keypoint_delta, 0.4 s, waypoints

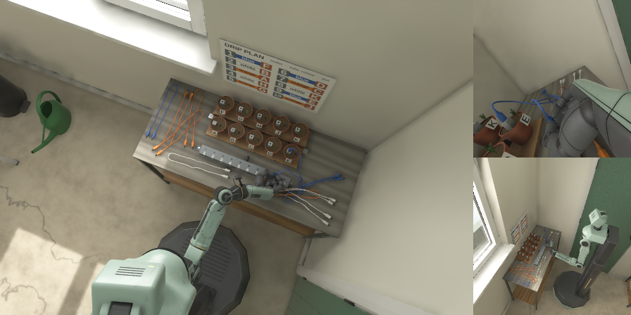R 167 1469 294, 55 38 74, 80 0 -60, 0, tips 24 43 129, 25 70 131, 8 54 76, -14 52 67. Base. Camera 1519, 0 97 24, 100 0 0

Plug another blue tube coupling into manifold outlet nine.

R500503500504500498497500503t500507498i500494498m500500500r500500500 B500500500
